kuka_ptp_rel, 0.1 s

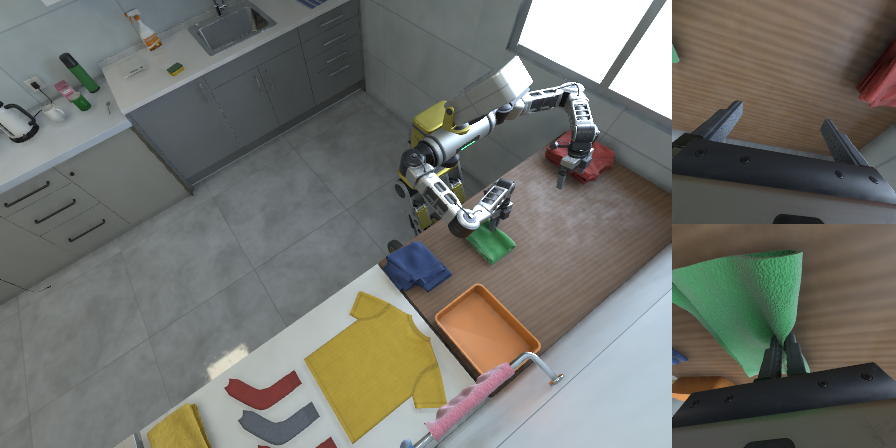R joints 82 6 -106 107 -115 93 -72, 353 -2 36, 27 -22 -94, 7 98 -21, 8. L joints 81 71 -68 123 83 -93 51, 409 290 201, 26 1 -97, -1 100 0, 109. Torso joints 375. Base. Camera 662 -808 1345, -49 17 -86, 54 83 -14

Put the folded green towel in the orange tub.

R: PTP_REL {A1 0.68, A2 0.49, A3 0.67, A4 0.79, A5 0.72, A6 0.55, A7 -0.09}
R: GRIP(4.6)
